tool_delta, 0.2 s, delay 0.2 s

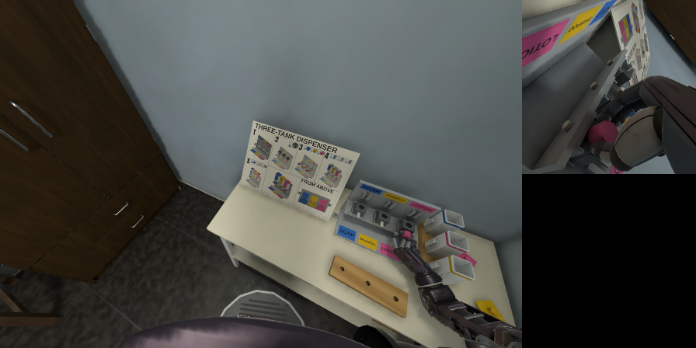R 488 625 222, 44 -4 90, -90 0 44, 17, tips 12 24 104, 20 53 104, 5 54 104, -8 36 48, -18 34 44. Base. Head 7 52. Camera 731, 0 79 62, 100 0 0

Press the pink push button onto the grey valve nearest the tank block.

R499500514501500500485t508545469i497477489m498475486r499500500l500500499 B500500500
